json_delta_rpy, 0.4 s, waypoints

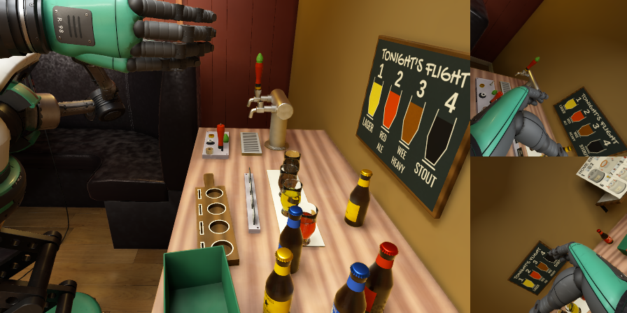R 492 -269 491, 79 61 -4, 61 -79 -6, 96, tips 15 -12 123, 21 106 124, 4 106 125, -13 107 122, -28 104 102. L 554 100 391, 79 -61 -10, -60 -79 11, 96, tips 15 12 123, 21 -106 124, 4 -106 125, -13 -107 122, -28 -104 102. Base. Camera 437 -687 509, 30 84 -46, 95 -32 3

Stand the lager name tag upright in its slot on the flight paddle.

{"right": {"position": {"x": 4.9, "y": -6.5, "z": -3.8}, "rotation": {"roll": 0.3, "pitch": 0.3, "yaw": 0.1}}, "left": {"position": {"x": 4.5, "y": -6.1, "z": -1.9}, "rotation": {"roll": 0.3, "pitch": 0.2, "yaw": 0.0}}, "base": {"forward": 47.7, "left": -79.9, "turn_left": 0.0}}
